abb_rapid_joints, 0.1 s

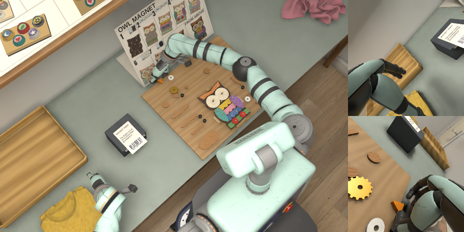R joints 83 36 -71 43 142 -76 -52, 646 -128 23, 0 0 -100, 9 100 0, 16, tips 14 19 90, 14 60 91, 6 36 63. L joints -7 96 31 137 100 -83 76, 401 335 190, -1 0 -100, -100 0 1, 81, tips 13 10 103, 18 -89 104, 3 -90 105. Torso joints 191. Base. Camera 76 344 1431, 27 -27 -93, -67 -74 2
T_ROB_R: MoveAbsJ [83.1,36.0,-71.0,42.8,142.0,-76.1,-51.6], vmax, fine, tool0;
T_ROB_R: g_MoveTo 16.1;
T_ROB_R: Set_thumb [14.1,19.4,90.3];
T_ROB_R: Set_index [14.2,59.8,91.2];
T_ROB_R: Set_middle [5.5,36.4,62.5];
T_ROB_L: MoveAbsJ [-7.5,95.7,31.4,137.1,99.6,-83.4,76.1], vmax, fine, tool0;
T_ROB_L: g_MoveTo 80.6;
T_ROB_L: Set_thumb [12.7,10.3,103.3];
T_ROB_L: Set_index [17.8,-89.0,104.3];
T_ROB_L: Set_middle [3.4,-89.5,105.3];
Set_torso [191.5];
Set_base [0.0,0.0,0.0];

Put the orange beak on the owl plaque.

T_ROB_R: MoveAbsJ [82.3,34.5,-70.6,40.4,141.8,-76.1,-53.2], vmax, fine, tool0;
T_ROB_R: g_MoveTo 16.6;
T_ROB_R: Set_thumb [14.1,19.3,90.2];
T_ROB_R: Set_index [14.2,59.9,91.2];
T_ROB_R: Set_middle [5.5,36.4,61.9];
Set_base [0.0,0.1,0.0];
